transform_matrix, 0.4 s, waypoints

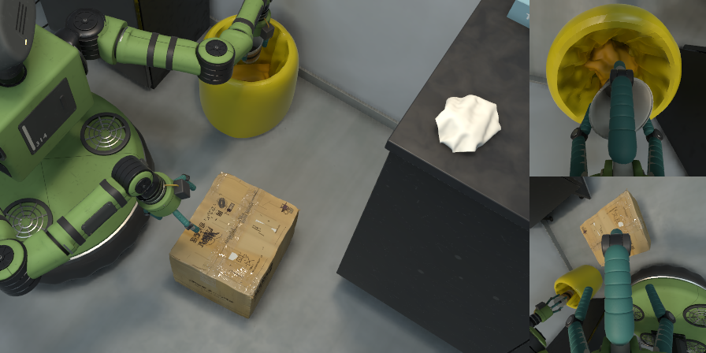R 490 6 506, 28 28 -92, 20 -95 -23, 102. L 283 590 322, -7 -6 -100, -69 -72 9, 78. Camera 925 -465 1954, -21 40 -89, 84 55 5
right matrix: 0.940 0.198 0.278 0.490 0.119 -0.954 0.276 0.006 0.320 -0.226 -0.920 0.506; gripper: 0.102
left matrix: 0.720 -0.690 -0.069 0.283 -0.694 -0.718 -0.061 0.590 -0.007 0.091 -0.996 0.322; gripper: 0.078

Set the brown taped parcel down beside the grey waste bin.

right matrix: 0.940 0.198 0.278 0.490 0.119 -0.954 0.275 0.006 0.319 -0.225 -0.920 0.506
left matrix: 0.721 -0.690 -0.064 0.282 -0.693 -0.720 -0.044 0.595 -0.015 0.076 -0.997 0.315; gripper: 0.102
